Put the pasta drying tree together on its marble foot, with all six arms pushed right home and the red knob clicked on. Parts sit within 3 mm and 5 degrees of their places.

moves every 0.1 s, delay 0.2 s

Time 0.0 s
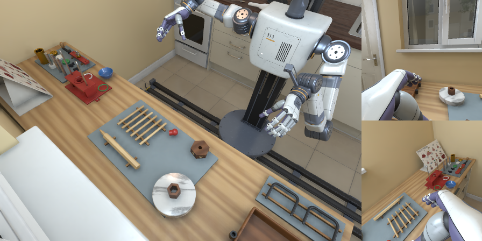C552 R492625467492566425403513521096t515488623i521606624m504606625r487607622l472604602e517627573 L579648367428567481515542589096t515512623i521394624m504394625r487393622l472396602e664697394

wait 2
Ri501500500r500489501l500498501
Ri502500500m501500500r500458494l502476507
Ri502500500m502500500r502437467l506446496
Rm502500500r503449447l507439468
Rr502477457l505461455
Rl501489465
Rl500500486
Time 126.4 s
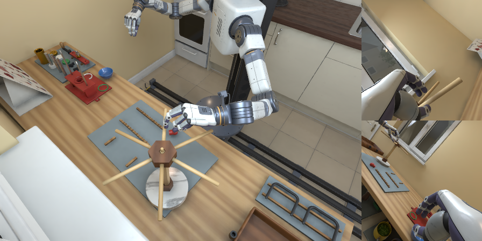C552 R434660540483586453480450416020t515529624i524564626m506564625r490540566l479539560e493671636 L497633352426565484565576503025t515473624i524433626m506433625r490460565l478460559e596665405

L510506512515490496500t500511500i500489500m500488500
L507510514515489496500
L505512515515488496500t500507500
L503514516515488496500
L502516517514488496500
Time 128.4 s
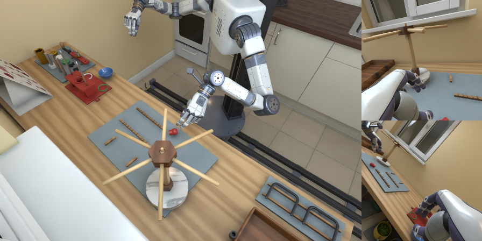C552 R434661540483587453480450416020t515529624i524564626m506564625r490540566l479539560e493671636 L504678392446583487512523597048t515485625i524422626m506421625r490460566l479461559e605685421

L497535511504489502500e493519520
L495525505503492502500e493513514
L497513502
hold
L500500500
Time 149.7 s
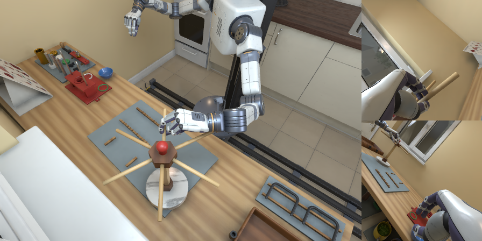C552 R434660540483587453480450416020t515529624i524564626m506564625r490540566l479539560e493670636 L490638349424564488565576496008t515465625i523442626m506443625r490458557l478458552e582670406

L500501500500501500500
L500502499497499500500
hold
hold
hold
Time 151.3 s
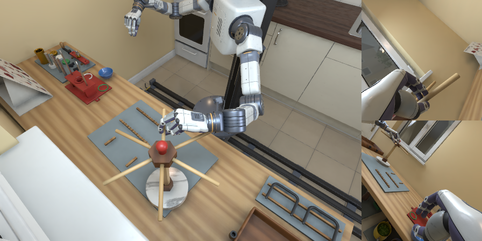C552 R434660540483587453480450416020t515529624i524564626m506564625r490540566l479539560e493670636 L490638350424564489564576497009t515466625i524442626m506443625r490458557l478458552e581670406

Li500495500r500500502
Lt500502500m500497500r500502506l501503503
Lr500500504l500501503
L502498500t500502500i500498500m500498500r500500504l500501502
L509492502r500499503l500500502
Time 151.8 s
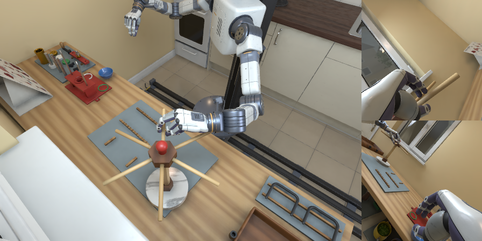C552 R434660540483587453480450416020t515529624i524564626m506564625r490540566l479539560e493670636 L490638350424564489564576497021t515472625i524435626m506435626r490459559l478459553e581670406

L517486505t500506500i500494500m500494500r500500502
L522483513t500511500i500489500m500489500r500500502l501500502
L524483522
L525482532r500501501l501500502
L526480538r500501501
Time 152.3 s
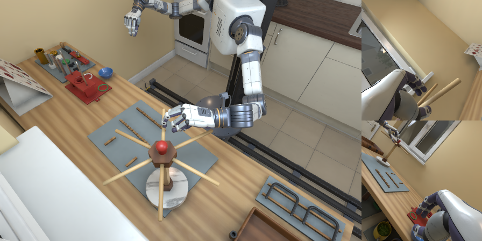C552 R434660540483587453480450416020t515529624i524564626m506564625r490540566l479539560e493670636 L496633352424564489564577497033t515477625i524429626m506429626r490459564l478460557e585670407

L526480540
L523482537l500501501
L516486528
L511491519
L505496509
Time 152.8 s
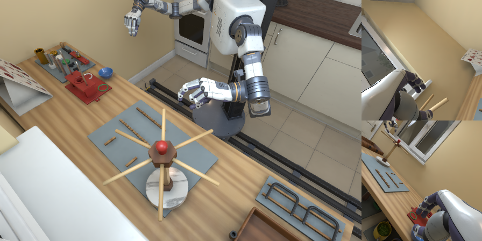C552 R434660540483586453480450416020t515529624i524564626m506564625r490540566l479539560e493670636 L509623371424564488564577498045t515484625i524423626m506423626r490460566l479461559e592676410

hold
L500500500500501499500
hold
hold
L494504490t500490500i500509500m500509500
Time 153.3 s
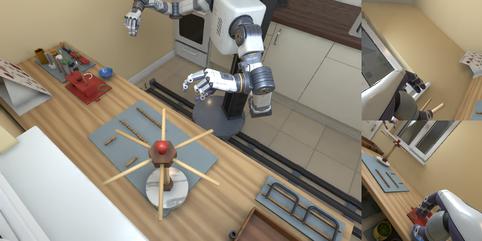C552 R434661540483587453480450416020t515529624i524564626m506564625r490540566l479539560e493670636 L512621376424564489565576497046t515484625i524423626m506423626r490460566l478461559e593676411

L487508480t500487500i500513500m500513500
L479513469500499500500t500497499i500503500m500503500
L475516463499498500500t501492498i500504499m500504499r500500499l501499499
L475518460498497500500t500496499i500504499m500503499r500500501l501500500
L477519462498497501500t500495499i500505499r501500500
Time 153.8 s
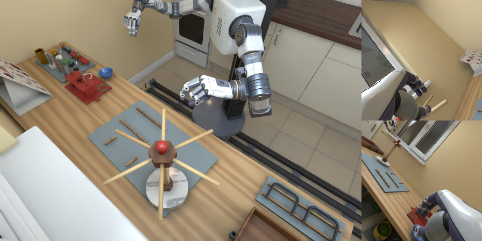C552 R434660540483587453480450416020t515529624i524564626m506564625r490540566l479539560e493670636 L507623368424564489565576497026t515474625i524433626m506433626r490460566l478461559e592674409

L480517471499497501500t500494499i499504500m500504499r500500497l500500498e492494496
L485514482i499503500m500503499r500500497
L492507492t501495499r500500497l501500497
L497502498t500505501i501499500m500498501r500500503l500500502
Lt500505501m500499501r500500502l500500502
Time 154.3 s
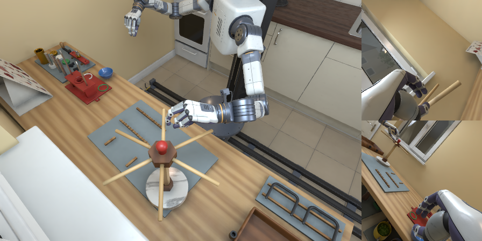C552 R434661540483587453480450416020t515529624i524564626m506564625r490540566l479539560e493670636 L496632352425564485565576499015t515467623i523437625m506437624r490460564l479461557e587670407

L500500500l500500502
L499501500r500500501l500500501
L494505498500499501500
L489510497
L487512496500499500500
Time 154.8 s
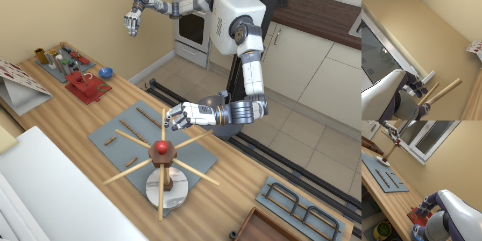C552 R434660540483587453480450416020t515529624i524564626m506564625r490540566l479539560e493670636 L495633351424564485565576499019t515470624i524436625m506436625r490460565l479461559e586670407

L488511497
L493506498
hold
L500500500
Lt500496500i500504500m500504500
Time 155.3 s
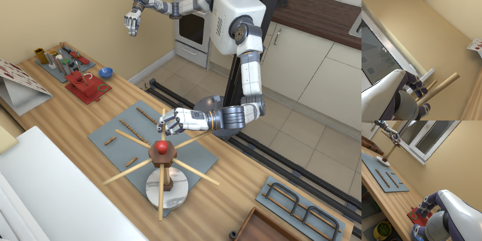C552 R434661540483587453480450416020t515529624i524564626m506564625r490540566l479539560e493670636 L490638350424563484564577499019t515470624i524436625m506437625r490460566l478461559e583672407

hold
Li500504500m500505500
Lt500497500i500504500m500505500
Li500504500m500505500
Lt500502500i500504500m501500500
hold
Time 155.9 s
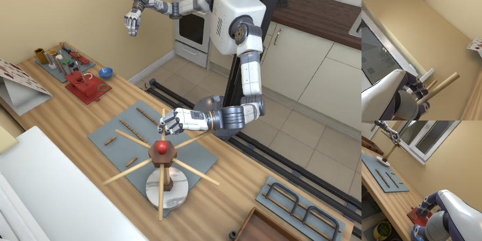C552 R434660540483587453480450416020t515529624i524564626m506564625r490540566l479539560e493670636 L490638350424563484564577499010t515467624i524442625m506442626r490460566l478461559e583672407

Lt500495499i499501500m500503499r500500499
Lt500491498i499502499m499505498r500500497l501500497
hold
Li499504498m500505498r500500497
Lr500500497l501500497
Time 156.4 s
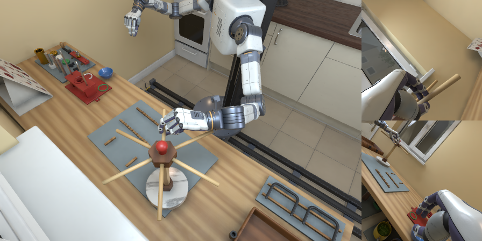C552 R434660540483587453480450416020t515529624i524564626m506564625r490540566l479539560e493670636 L490638350424563484564577499009t515467624i524443626m506443625r490460565l479461559e583672407

hold
Lr500500497
Lr500500497l500499498
hold
L500499500
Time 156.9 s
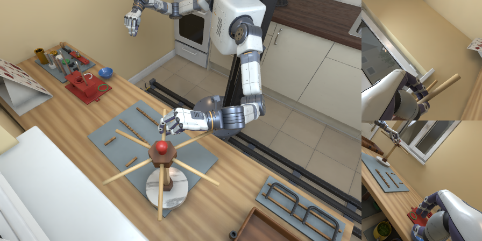C552 R434660540483587453480450416020t515529624i524564626m506564625r490540566l479539560e493670636 L490638350424563483564577499008t515467624i524444625m507444625r491460560l479461554e583672407

L500498500t501492498r499499499l500499499
L501498500501501500500
L501499500503501500500
L501499499503502500500r500499499l500499499
L501500499502502500500
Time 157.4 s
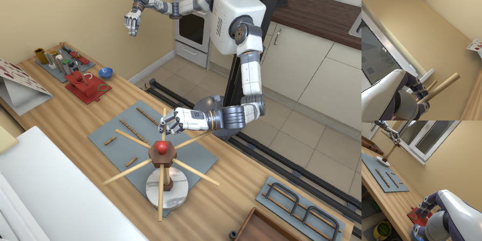C552 R434660540483587453480450416020t515529624i524564626m506564625r490540566l479539560e493670636 L490637350424564485564577500008t515467624i524444625m507444625r490459558l479459552e583671407

L500501499500501500500
L500502499498500500500i500503499r500499499
hold
L500501500499500500500
hold
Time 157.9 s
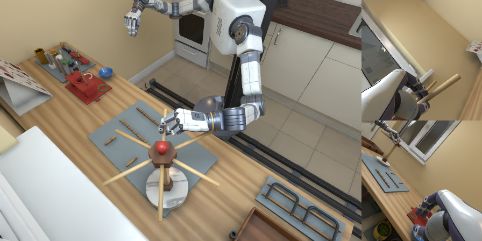C552 R434660540483587453480450416020t515529624i524564626m506564625r490540566l479539560e493670636 L490638349424564486564577499008t515467624i524444625m507444625r490458557l478458551e583670407

hold
Lt500494499i499502500m499503499
Lt500498500i500501500m500501500
Lt500501500i500499500m500499500
Lt500503500i500497500m500497500
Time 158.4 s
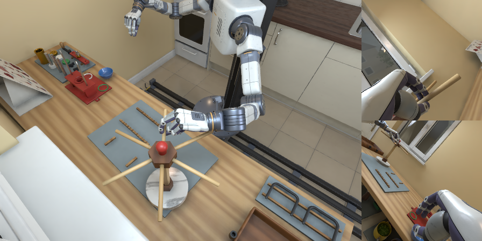C552 R434660540483587453480450416020t515529624i524564626m506564625r490540566l479539560e493670636 L490638349424564486564577499009t515467625i524443625m506443626r490458556l478458551e583671407

Lt500505500i500495500m500495500
hold
Lt500501500i500496500m500495500r500501502l500501501
Lr500503503l501503503
Li500498500r500501506l501502505
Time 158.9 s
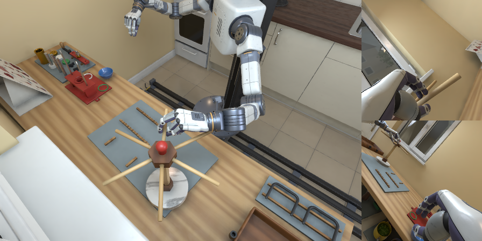C552 R434660540483587453480450416020t515529624i524564626m506564625r490540566l479539560e493670636 L490638349424564486564577499019t515472625i524438625m507437626r490458557l478459552e583671407

Lr500501504l500500504
L501499500t500502500i500497500m500498500r500501503l500500503
L508493501r500500502l500501502
L516487504t500505500i500495500m500495500r500500502l501501503
L522483512t500511500i500489500m500489500r500500502l500500502
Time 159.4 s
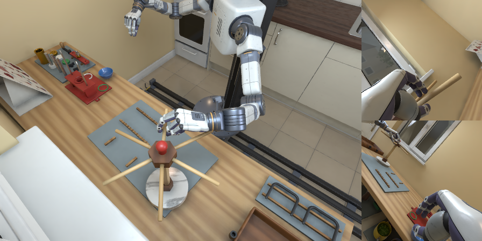C552 R434661540483587453480450416020t515529624i524564626m506564625r490540566l479539560e493670636 L490637349424564486564577499022t515472625i524435625m507434626r490461563l478461557e583671407

L524483521r500500502
L525482531
L526481538
L525480540
L523481538
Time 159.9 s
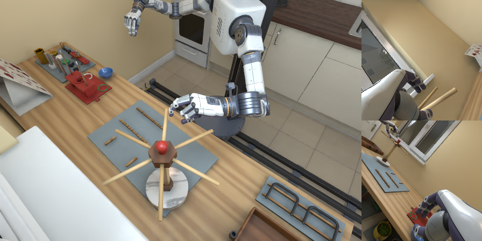C552 R434661540483587453480450416020t515529624i524564626m506564625r490540566l479539560e493670636 L504627362424563486564577499044t515483625i524424625m507423626r490460566l478461559e591674409

L517485530
L512490521
L506496510
L502499503
hold
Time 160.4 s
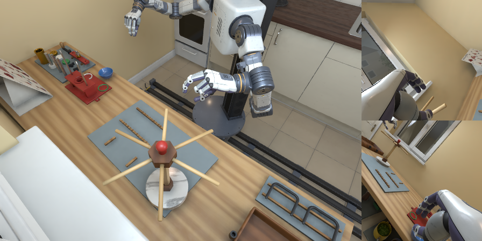C552 R434660540483587453480450416020t515529624i524564626m506564625r490540566l479539560e493670636 L512621375424563486564577499045t515483625i524424625m507423626r490460566l478461559e594677411

hold
hold
hold
hold
hold
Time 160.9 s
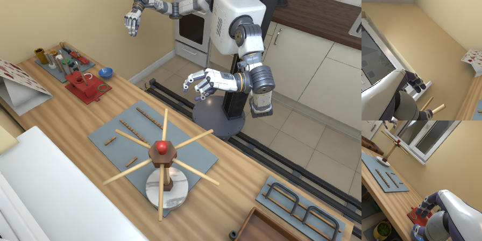C552 R434660540483587453480450416020t515529624i524564626m506564625r490540566l479539560e493670636 L512621375424564486564577499045t515483625i524424625m507423626r490460566l478461559e594677411

hold
hold
hold
hold
hold
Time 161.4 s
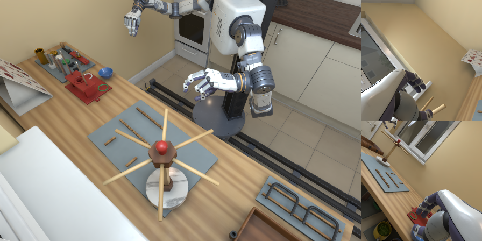C552 R434660540483587453480450416020t515529624i524564626m506564625r490540566l479539560e493670636 L512621375424564486564577499045t515483625i524424625m507423626r490460566l478461559e594677411

done
